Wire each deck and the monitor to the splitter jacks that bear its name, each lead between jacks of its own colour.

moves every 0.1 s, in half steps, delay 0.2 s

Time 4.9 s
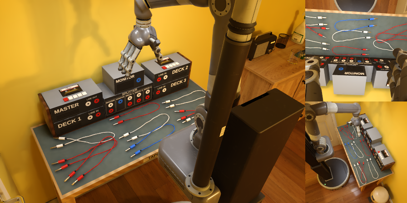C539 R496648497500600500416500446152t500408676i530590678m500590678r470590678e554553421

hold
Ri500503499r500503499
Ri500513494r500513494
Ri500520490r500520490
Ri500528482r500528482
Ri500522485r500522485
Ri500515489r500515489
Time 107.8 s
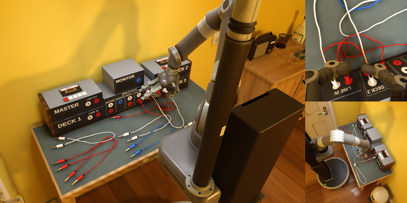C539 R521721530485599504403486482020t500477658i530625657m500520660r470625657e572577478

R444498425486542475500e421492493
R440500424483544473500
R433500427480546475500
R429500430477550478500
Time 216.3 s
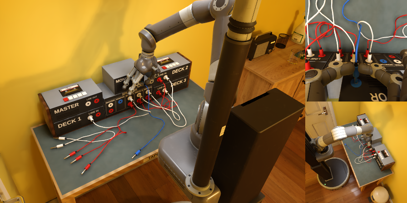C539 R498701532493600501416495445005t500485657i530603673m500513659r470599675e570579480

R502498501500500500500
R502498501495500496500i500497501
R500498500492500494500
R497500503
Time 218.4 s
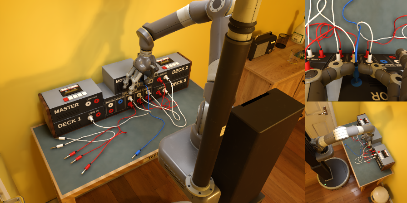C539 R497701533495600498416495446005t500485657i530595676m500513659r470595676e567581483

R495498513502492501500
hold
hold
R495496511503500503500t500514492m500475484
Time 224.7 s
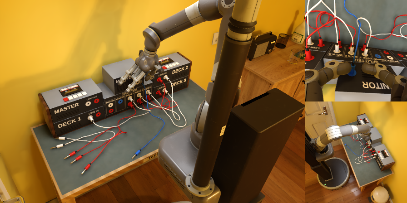C539 R496693528484598510426495433020t500478658i530625657m500521660r470624657e575573472

R450512421497452497500
R448524416497450497500
R448534416495450496500
R447538418495452496500
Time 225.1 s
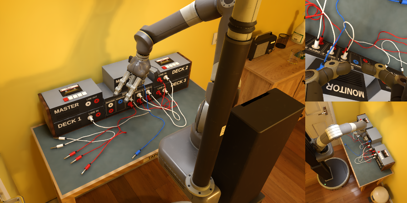C539 R485695511485599503454495411021t500477658i530625657m500521660r470624657e571574474

R448540416497452497500
R450538417499450497500e454528533
R450538417500450496500e446530532
R448540416500452496500
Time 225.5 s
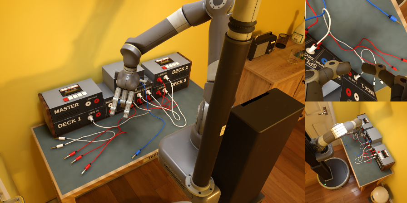C539 R474704492488599496491494401021t500477658i530625657m500521660r470624657e562579481

R447540418500452496500
R449538419500452496500
R450538417500452496500
R448538416501452498500
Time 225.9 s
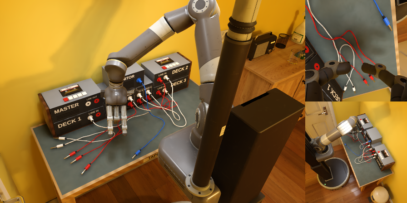C539 R462713474495600492528494404021t500477658i530625657m500521660r470624657e545586486

R446538415501450498500
R448538416502450496500e409542495
R448540416503452497500e408544488
R453538420503456497500
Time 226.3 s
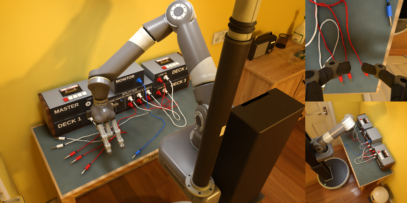C539 R451722455501600492562493422021t500477658i530625657m500521660r470624657e525594486

R459532431503460499500
R466524445502468501500
R475516460500478500500
R486510477500486500500
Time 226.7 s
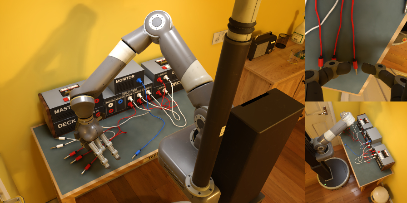C539 R441729440505600495583493444021t500477658i530625657m500521660r470624657e508601481

R495504491
hold
hold
hold
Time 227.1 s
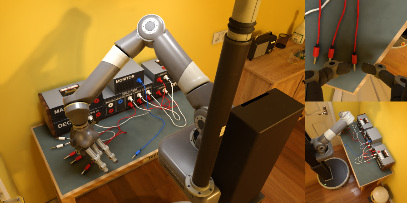C539 R440731437505600496586493450021t500477658i530625657m500521660r470624657e505603480

R500514500500498500500
R501530498501496498500
R501544498501494498500
R500548500
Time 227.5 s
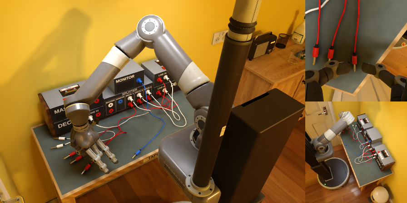C539 R440734436506600496587493451021t500477658i530625657m500521660r470624657e503605480

R500542500499496502500
R502534501
R500524500502500501500e492518503
R500516500
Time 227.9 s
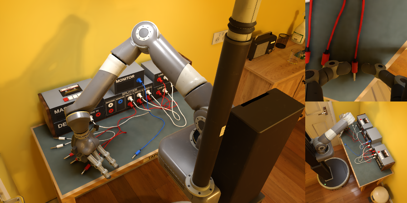C539 R440743436506600496588493454021t500477658i530625657m500521660r470624657e499611480

hold
hold
hold
R500500500t500505500m500495500
hold
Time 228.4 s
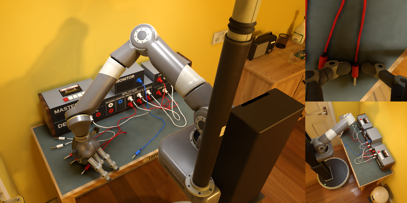C539 R440745436506600497588493453021t500477658i530625657m500521660r470624657e498612480

Rm500495500
Rt500504500m500495500
Rt500503500m500495500
Rt500503500m500495500
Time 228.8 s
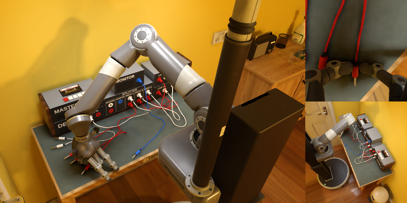C539 R439745436506600497588493453011t500482658i530625657m500516660r470624657e498612480

Rt500499499m500499499
Rt500502498i500499501m500495497r500498502
R500498500t500503498i500498502m500494497r500496504
R500496500i500497503r500495505
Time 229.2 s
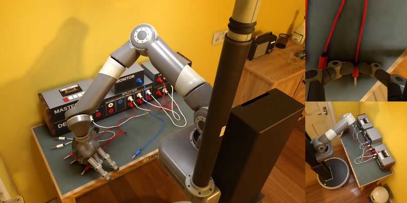C539 R439745436506600497588493453007t500483658i530624657m500513660r470624657e498612480

R500488500r500495504
R502478501t500504498i500497502m500494497r500498501
R502468505500506500500t500505497i500497502m500493496r500499500
R502460512500512500500i500497502m500492496r500496503
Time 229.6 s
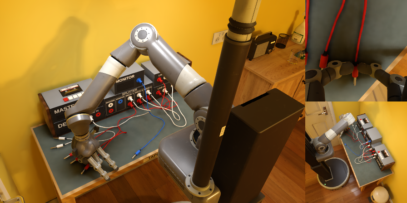C539 R440743436506600497588493453006t500483658i530621660m500513660r470618662e499610480

R504460521498524499500t500506497i500494504m500491495
R509468536500538500500
R510478549500550500500t500507497i500495504m500490495r500497503
R511484557500560500500t500507496i500497503m500489494r500497502e540486523
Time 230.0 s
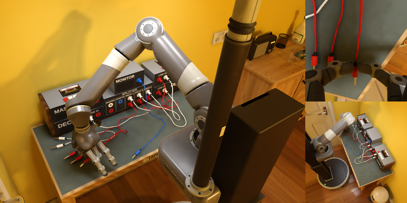C539 R441735441505600496578494438006t500483658i530615664m500513660r470615665e505604481

R513486559500564500500
R513488559500564500500t500508496i500497502m500487493r500501499
R511488558500562500500t500509495i500499501m500486492r500498501
R513488559500562500500
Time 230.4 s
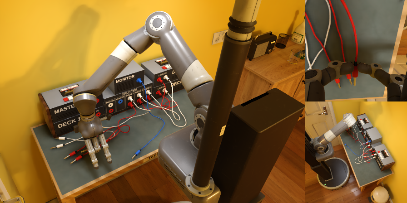C539 R443731454502600494540494409006t500483658i530612667m500513660r470612667e514601485

R512488561502562501500i500498501m500485491r500496502
R513488559502564501500t500510494i500500499m500484490r500497502e532486507
R513486559500564500500e533490509
R512486561501562498500t500511494i500497501m500482490r500498502
